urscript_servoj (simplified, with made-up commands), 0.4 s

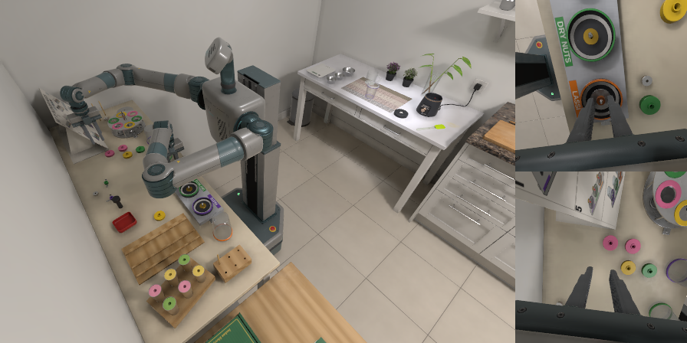R joints 92 61 -81 96 -88 100 -55, 598 -441 157, 0 0 -100, -100 0 0, 35. L joints 92 2 -95 123 -92 85 31, 360 -87 64, 0 0 -100, 100 0 0, 27. Torso joints 678. Base. Camera 632 909 1048, -44 -53 -72, -78 63 0
right: servoj([1.6092, 1.0726, -1.4192, 1.6771, -1.5367, 1.7501, -0.9614])
right: rq_move(186)
left: servoj([1.6013, 0.0337, -1.6528, 2.1453, -1.5973, 1.4848, 0.5413])
left: rq_move(202)
set_torso([0.678])
set_base([0.000, 0.000, 0.0000])

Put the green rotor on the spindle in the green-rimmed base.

right: servoj([1.5225, 0.8353, -1.4694, 1.6194, -1.6030, 1.6356, -0.7892])
right: rq_move(200)
left: servoj([1.6917, 0.2105, -1.5444, 2.2037, -1.4526, 1.5395, 0.4224])
set_base([0.000, 0.000, 0.0002])
